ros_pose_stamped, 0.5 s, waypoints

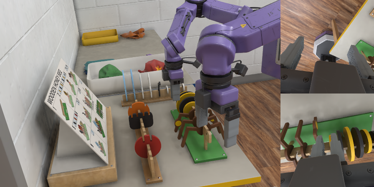R 440 -293 164, 0 -1 -100, -32 -95 1, 17. L 590 140 288, 0 0 -100, 0 -100 0, 94. Base. Camera 982 625 688, -36 -83 -42, -90 43 -10
right_pose: {position: {x: 0.4398, y: -0.2935, z: 0.1644}, orientation: {x: 0.987, y: -0.161, z: 0.000, w: 0.003}}
right_gripper: {position: 0.0167}
left_pose: {position: {x: 0.5901, y: 0.1398, z: 0.2882}, orientation: {x: 1.000, y: 0.000, z: 0.001, w: 0.000}}
left_gripper: {position: 0.0940}
base: {forward: 0.0000, left: 0.0000, turn_left: 0.000}

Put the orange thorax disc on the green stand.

right_pose: {position: {x: 0.5321, y: -0.3919, z: 0.1662}, orientation: {x: 0.987, y: -0.161, z: 0.001, w: 0.002}}
right_gripper: {position: 0.0213}
left_pose: {position: {x: 0.5903, y: 0.1402, z: 0.2879}, orientation: {x: 1.000, y: 0.000, z: 0.000, w: 0.000}}
